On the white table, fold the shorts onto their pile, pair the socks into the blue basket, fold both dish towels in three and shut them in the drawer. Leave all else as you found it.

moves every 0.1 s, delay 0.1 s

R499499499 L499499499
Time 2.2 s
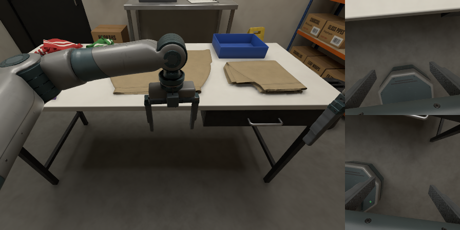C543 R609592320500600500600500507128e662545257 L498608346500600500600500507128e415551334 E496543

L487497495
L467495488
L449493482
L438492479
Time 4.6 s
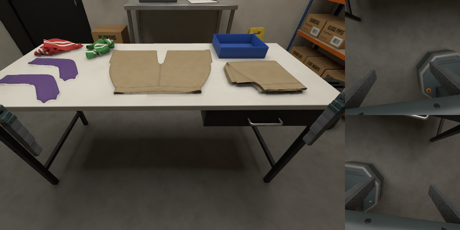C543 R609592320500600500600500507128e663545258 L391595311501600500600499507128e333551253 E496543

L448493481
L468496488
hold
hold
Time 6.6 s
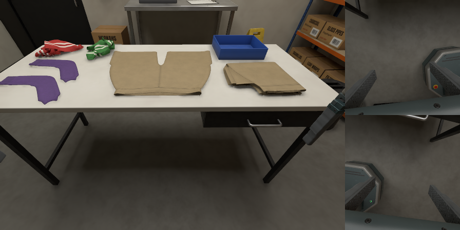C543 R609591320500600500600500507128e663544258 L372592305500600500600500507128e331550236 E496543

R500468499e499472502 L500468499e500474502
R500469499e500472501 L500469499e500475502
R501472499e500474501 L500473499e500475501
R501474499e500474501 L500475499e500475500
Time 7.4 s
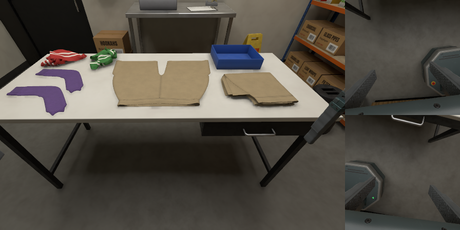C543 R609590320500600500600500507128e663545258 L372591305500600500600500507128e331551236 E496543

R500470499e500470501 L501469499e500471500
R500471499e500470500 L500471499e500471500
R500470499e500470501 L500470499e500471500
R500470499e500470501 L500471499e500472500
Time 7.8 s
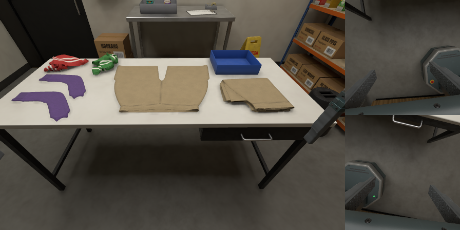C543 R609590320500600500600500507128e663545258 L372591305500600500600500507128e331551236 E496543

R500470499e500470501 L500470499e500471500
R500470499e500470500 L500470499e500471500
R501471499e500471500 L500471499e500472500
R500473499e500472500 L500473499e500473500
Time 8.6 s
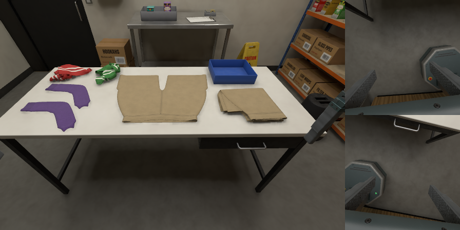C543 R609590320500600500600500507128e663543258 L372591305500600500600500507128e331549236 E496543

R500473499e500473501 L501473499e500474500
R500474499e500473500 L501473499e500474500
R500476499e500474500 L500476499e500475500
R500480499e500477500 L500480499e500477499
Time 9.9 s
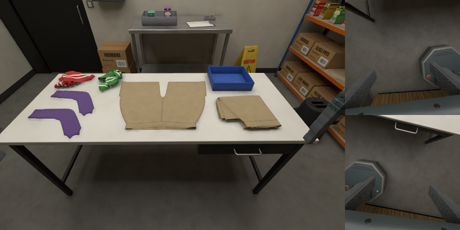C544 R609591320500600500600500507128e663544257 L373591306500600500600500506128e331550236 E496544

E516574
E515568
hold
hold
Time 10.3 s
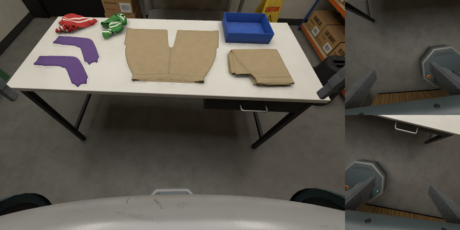C560 R615586317500600500600500501128e664539251 L377586317500600500600500501128e332545250 E499560

hold
hold
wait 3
B501500500
B505499500
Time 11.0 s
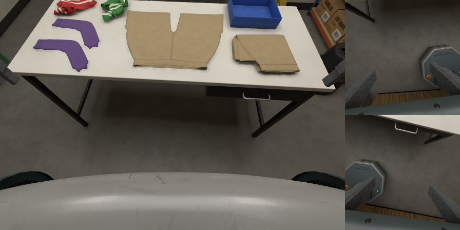C563 R615585316500600500600500500128e664539250 L378586319500600500600500500128e332544253 E500563

B512498499
B521497498
L501500502500500500500 B529496498
B536494497
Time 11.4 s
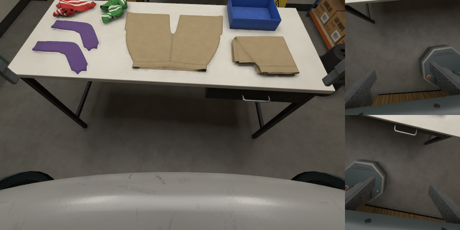C563 R615585317500600500600500500128e665538252 L378585319500600500600500500128e332544254 E500563

R501500501 B543493497
B548493496
B553492496
B557491495
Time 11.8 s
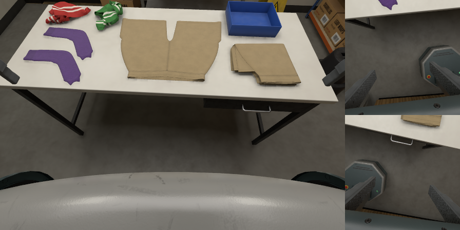C563 R615585317500600500600500500128e664538251 L378586319500600500600500500128e332544253 E500563

B560491495
B563491495
B564490495
B564490495
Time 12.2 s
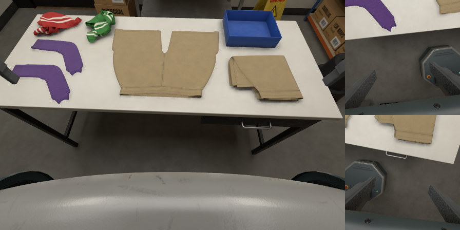C563 R616585317500600500600500500128e665538254 L378586319500600500600500500128e332544257 E500563

B563491495
B562491496
B559491496
B555491496
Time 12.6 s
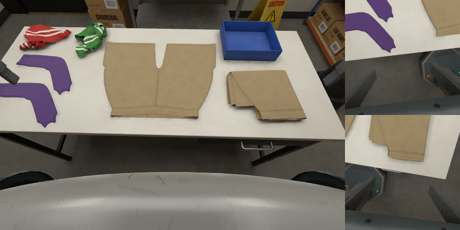C563 R616585316500600500600500500128e664539250 L378585319500600500600500500128e332544252 E500563

B551492496
B545493496
B539494497
B532495497
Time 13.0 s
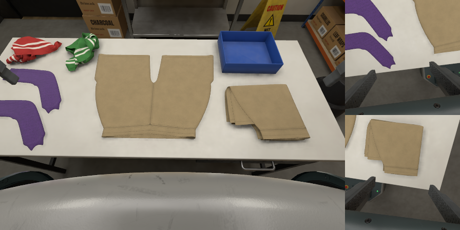C563 R615585316500600500600500500128e664539249 L378585318500600500600500500128e332544251 E500563

B525497498
B517498499
B509499499
hold
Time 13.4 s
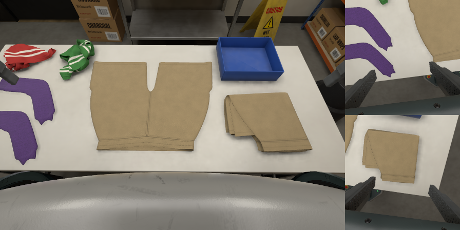C563 R615585316500600500600500500128e664539250 L378585318500600500600500500128e332544252 E500563

hold
hold
hold
hold
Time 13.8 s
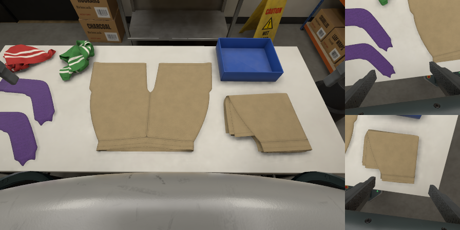C563 R616585316500600500600500500128e664539250 L378585319500600500600500500128e332544253 E500563

hold
hold
hold
R495504498500500500497 L510501505501500500497
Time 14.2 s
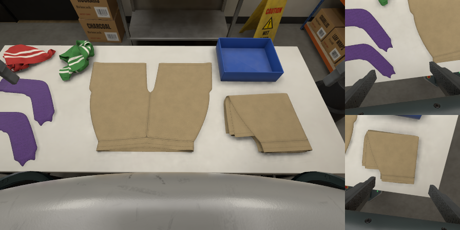C563 R616585316500600500600500500128e664539250 L378586319500600500600500500128e332544252 E500563

R489510498499500500491 L521504513502500500491
R481517498498500500500 L536508523503500500500
R475522497498500500494 L546510529504500500494
R471525497498500500500e497493518 L553511533505500500500
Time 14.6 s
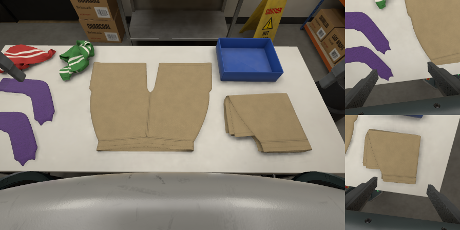C563 R613588316500600499600500500119e664537252 L384587323500600502600500500119e333544258 E500563

R469527495498500500495e496494521 L555511534505500500495
R469527495498500501500e494494524 L556511534505500499500
R469527496498500501494 L557512534505500499494
R469526496497499501500 L557512535505500499500
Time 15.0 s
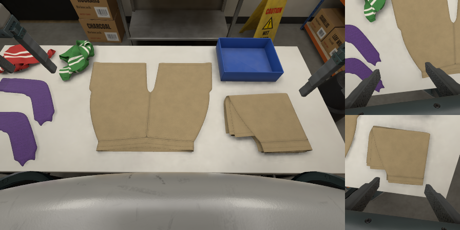C563 R603596315501600496600499499108e663535258 L401590333499600506600501500108e338543276 E500563

R469526496497499501494 L557512535506500499494e531498558
R468526496 L557512535506500499500
R468527496498500501494 L556511535506500499494
R468527495498500501500 L556511535505500499500
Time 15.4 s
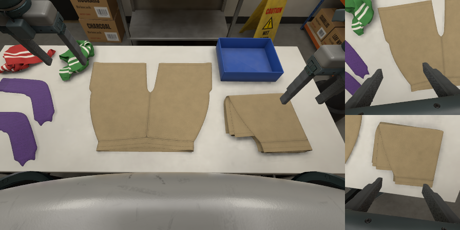C563 R594604314500600493600500500096e660531267 L417594344500599511600500500096e347542295 E500563

R469527495498500500495 L556511535505500500495
R469527495498500500500 L556512535506500500500
R468526495498500501494 L556512534506500500494
R468525495498500501500 L556514532506500499500e546505542
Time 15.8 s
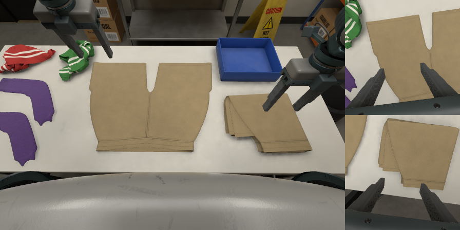C563 R583615313501600490600499500085e655529280 L438599357499599517600501500085e360544312 E500563

R467524494498500501497 L557516530505500499497
R467523492498500501500 L557519527505500499500
R466522490498500501496 L556522525504500500496
R466521489 L556526522504500500500
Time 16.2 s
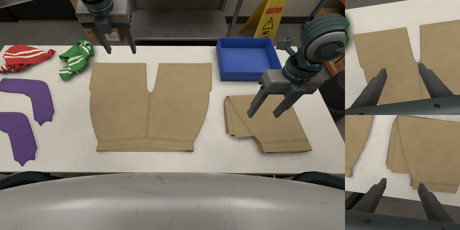C563 R572623311500599488600500500076e648529293 L456604367500598522600500500076e376546326 E500563

R465521488498500500496 L556528520504500499496
R465520488e467509542 L556529519504500499500
R465520488498500500496e465510541 L556529518504500499496
R465520488e467512538 L556529518
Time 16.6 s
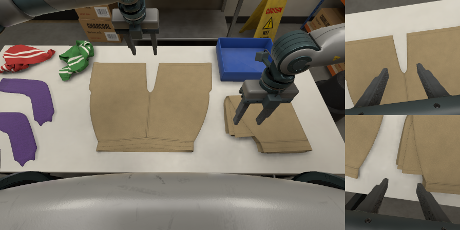C563 R561630308501599486600499500068e638532307 L474613374500597526600500501068e392551335 E500563

R465520488499500501497e465515536 L556529519503500500497
R465520487499500501500 L556529519504500500500
R465520488499500501496 L556529519504500500496
R465520488499500501500 L556529518504501499500e556518509
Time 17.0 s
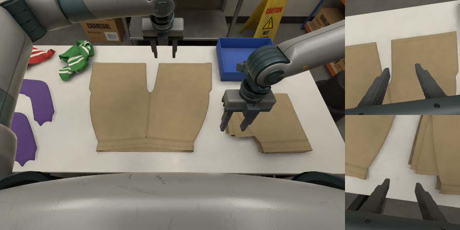C563 R550637305501599484600499500061e627536319 L493623381499596528600501501061e411557341 E500563

R465520488498500501496 L556529518504501499496e559516507
R464519488 L556529519
R464520488498500500496 L556529519503500499496
R464520488 L556529519504500500500
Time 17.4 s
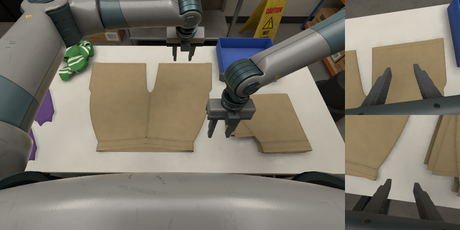C563 R540643301500598483600500500053e614543329 L509632386500595531600500500053e430563344 E500563

R465520487499500500497e459522521 L555529518504500500497
R465520488499500501500 L556529519504500500500
R466519488 L554528518504500499500
R471516490499500501500 L546524515
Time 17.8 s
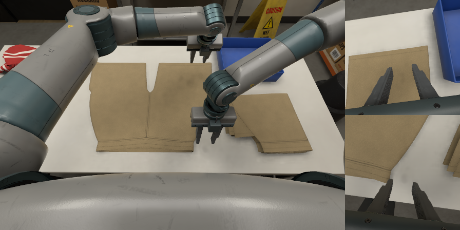C563 R528650297500598481600500500046e600551336 L530643393499594534600501501046e451569342 E500563

R477512492499500500500 L534517512e545509487
R486507494 L519510507
R492503496500500500497 L508503504502500500497
R496500498500500500497 L502500501501500500497
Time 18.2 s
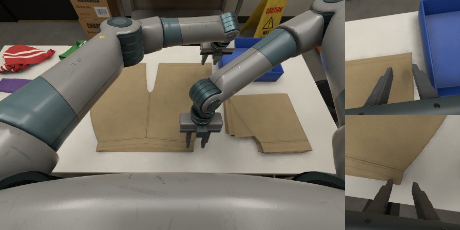C563 R520655295500598479600500500046e591557339 L543650398499593536600500501046e467573338 E500563

L500499500
R499499499
hold
hold
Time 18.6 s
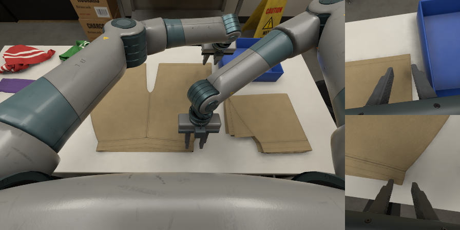C563 R519656295500598479600500500043e590557340 L544651398499593537600500501043e468573338 E500563

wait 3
R499499498 L498498498
hold
hold
L498499499
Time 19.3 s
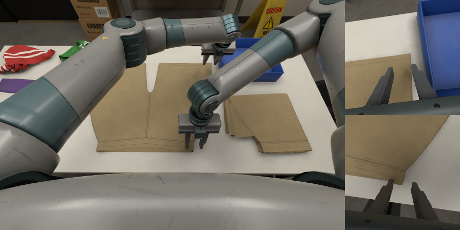C563 R519656294500598479600500500043e590558340 L544651398499593537600500501043e468573338 E500563

hold
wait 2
R497502500 L500504502
R495505501 L502509505
R492509503 L504517510501501499500
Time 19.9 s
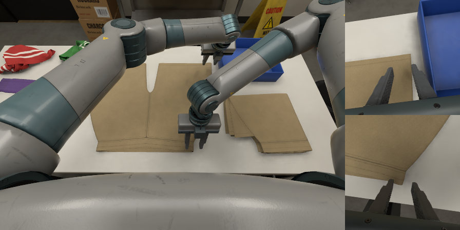C563 R519656295500598479600500500043e590558340 L544651399499593537600500501043e468573338 E500563

R491511504 L505521513
R491511504 L504521512
R492509503 L503516510
R495505502 L501509505
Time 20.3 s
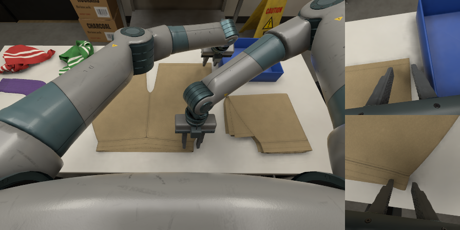C563 R516660296500598479600500500043e588560340 L545658403500593537600500500043e473577335 E500563

L500503502
L499500500
hold
hold
hold
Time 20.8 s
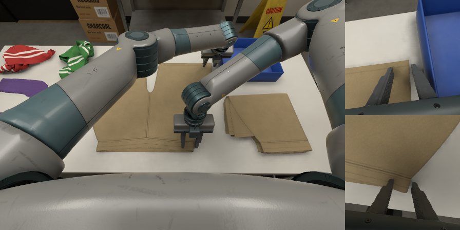C563 R515661297500598479600500500043e587561340 L546660404500593538600500500043e475578334 E500563

hold
hold
L500498499
hold
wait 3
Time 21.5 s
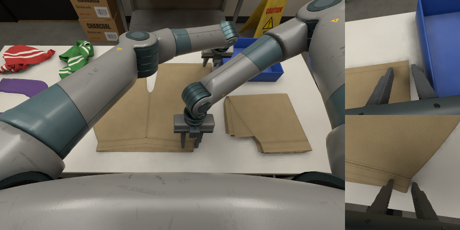C563 R515661297500598479600500500043e587561340 L546660404500593538600500500043e476578334 E500563

R499502499 L499501499
R499506498 L499505500
R499509498 L498509501
R499510498 L498510501
R499509499 L498509501
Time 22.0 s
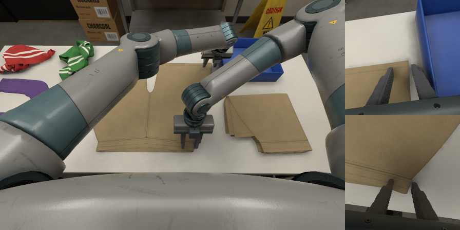C563 R515662296500598479600500500043e587563340 L546661404500593538600500500043e477579333 E500563

R499507499 L498506501
L498505501
R499504499 L498504500
R499502499 L498503500
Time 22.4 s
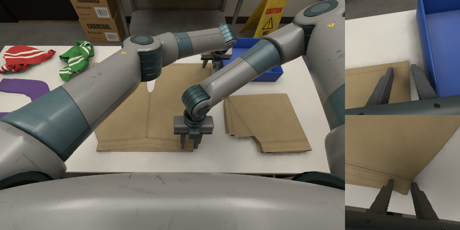C563 R515664297499598480600501500043e587564340 L546663406500593538600500500043e478580333 E500563

hold
L498502499
hold
hold
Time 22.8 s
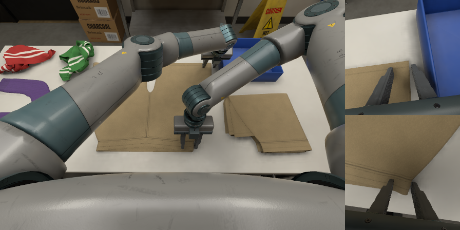C563 R515663297499598480600501500043e587564340 L546663406500593538600500500043e478580333 E500563

R499502499
hold
hold
R498501499500500499495 L498502499500500500495
R497502499 L496502499
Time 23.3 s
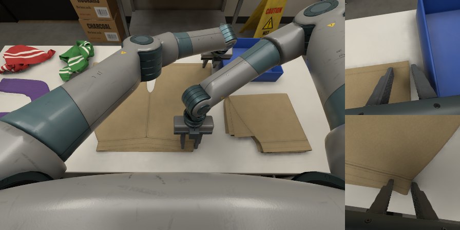C563 R515663297500598480600501500043e587564340 L546663405500592538600500500043e478580333 E500563

R496502500500500499493 L496502499500500499493
R496502500 L495501499
R496502499500500500490 L494502499500500499490
R495502499500500500490 L493502499500500499490
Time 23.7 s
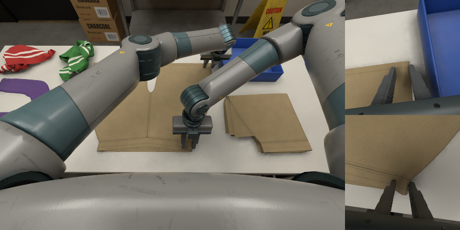C563 R514663297500598480600500500022e586564340 L545663405500592538600500500022e477580333 E500563

R495501499500500500496 L494502500500500500496
R495501499 L494502499
R495502499500500499493 L494502499499500500493
R495502499 L493502499
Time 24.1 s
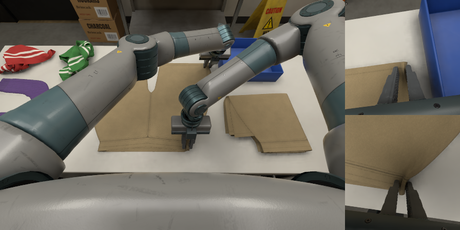C563 R513663297499598480600501500018e585564341 L544663405500592538600500500018e475580334 E500563

R495502499500500499496 L493502500500499499496
R494502498 L493502500500499500500
R495502498 L493502499
R496502498
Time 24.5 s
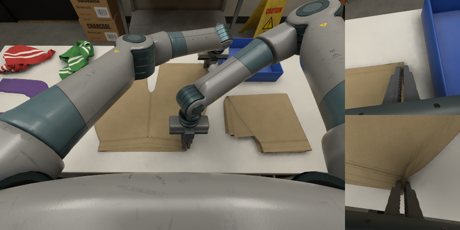C563 R511663297500598480600500501009e583565341 L543663405500592538600500500006e473580334 E500563

L495502499500500500500
hold
hold
hold
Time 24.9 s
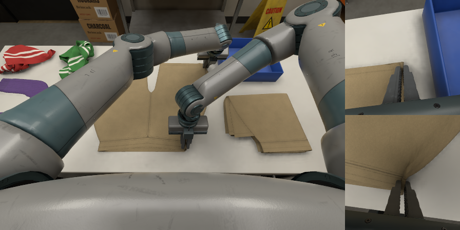C563 R511663297500598480600500501009e582565341 L542663405500592538600500500006e472580335 E500563

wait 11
L498502500
hold
hold
hold
hold
hold
hold
hold
L498501499
hold
L498502500
hold
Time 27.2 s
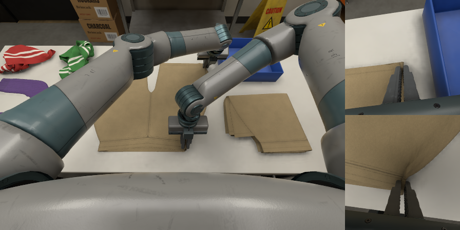C563 R511663297500598480600500501009e582565341 L542663405500593538600500500006e472580335 E500563

hold
hold
L498502499
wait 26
R497498499499500500500 L494495500
R496494499 L491487500
R493488499499500501500 L485475500
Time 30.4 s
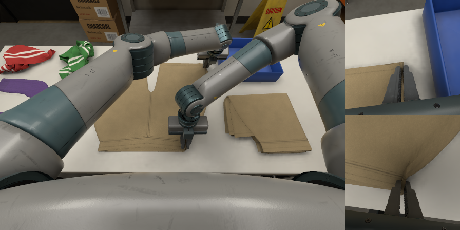C563 R511663297500598480600500501009e582565341 L542663405500592538600500500006e472580335 E500563

R492483498499500501500 L481464499499500500500
R491481498 L478459498
R492482498 L477458498
R492483499 L476459498e471478512
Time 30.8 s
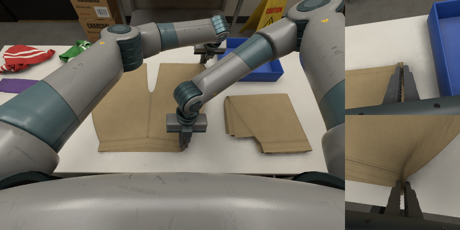C563 R509659296500598479600501500009e581562341 L537654405500593538600500500006e463576338 E500563

R492484499 L476459499e472476511
R491484499 L475460499
R491484499 L475460499
R491484499 L474460499
